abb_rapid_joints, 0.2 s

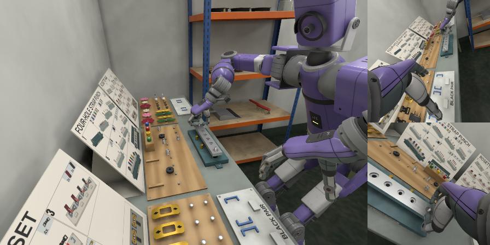R joints 123 71 -107 135 -140 66 -105, 461 -229 45, 2 -4 -100, 100 1 2, 18, tips 17 24 106, 17 70 107, 6 44 74, -10 40 65. L joints 14 86 34 117 111 -73 -28, 411 315 186, 0 -1 -100, -59 81 -1, 96, tips 15 12 123, 21 -106 124, 4 -106 125, -13 -107 122. Torso joints 352. Base. Camera 696 554 478, -18 -88 -45, -98 21 -3
T_ROB_R: MoveAbsJ [122.9,71.4,-107.5,134.6,-139.7,66.2,-104.9], vmax, fine, tool0;
T_ROB_R: g_MoveTo 17.5;
T_ROB_R: Set_thumb [17.0,24.2,106.5];
T_ROB_R: Set_index [17.1,69.8,107.5];
T_ROB_R: Set_middle [6.4,43.5,73.9];
T_ROB_R: Set_ring [-9.9,40.4,65.4];
T_ROB_L: MoveAbsJ [13.8,86.1,34.4,117.3,111.5,-72.9,-27.8], vmax, fine, tool0;
T_ROB_L: g_MoveTo 96.0;
T_ROB_L: Set_thumb [15.0,12.0,123.1];
T_ROB_L: Set_index [21.1,-105.7,124.2];
T_ROB_L: Set_middle [4.0,-106.2,125.3];
T_ROB_L: Set_ring [-12.6,-106.9,121.5];
Set_torso [352.2];
Set_base [0.0,0.0,0.0];

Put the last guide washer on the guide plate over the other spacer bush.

T_ROB_R: MoveAbsJ [125.6,71.1,-105.1,135.4,-135.0,68.6,-106.6], vmax, fine, tool0;
T_ROB_R: g_MoveTo 8.8;
T_ROB_R: Set_thumb [18.0,31.2,104.5];
T_ROB_R: Set_index [18.1,62.8,105.5];
T_ROB_R: Set_middle [6.4,43.7,71.5];
T_ROB_R: Set_ring [-9.9,40.4,62.4];
